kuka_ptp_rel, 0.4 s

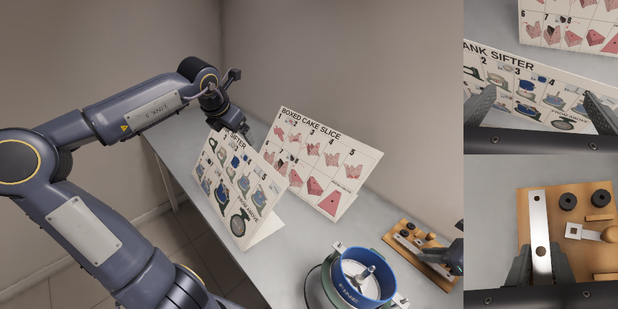R joints 49 82 86 62 104 -78 -58, 626 -288 41, 18 46 -87, 93 -37 0, 23. L joints 94 23 112 95 137 -69 6, 460 328 358, 49 -9 -87, -17 -98 0, 110. Torso joints 583. Base. Head 35 42. Camera 42 48 723, 61 43 -67, 57 -82 0

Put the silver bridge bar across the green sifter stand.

R: PTP_REL {A1 2.49, A2 -5.66, A3 3.18, A4 11.35, A5 2.42, A6 -2.68, A7 9.36}
R: GRIP(0.0)
